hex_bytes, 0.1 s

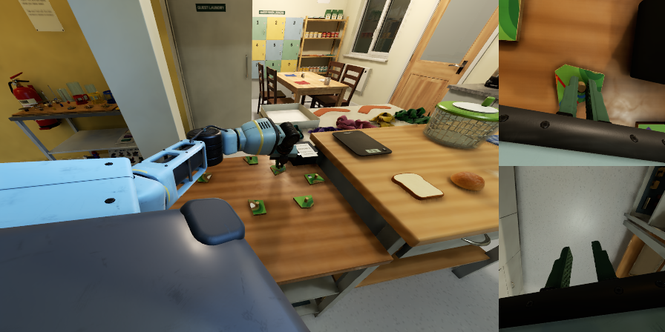R 427 274 -237, 0 100 0, -56 0 83, 30. L 144 484 631, 0 94 33, 100 0 0, 12. Base. Head 56 38. Camera 514, 0 61 79, 100 0 0

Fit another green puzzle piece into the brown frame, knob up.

800800800800800800BAA81C7FB796800800800FFF800800800800800
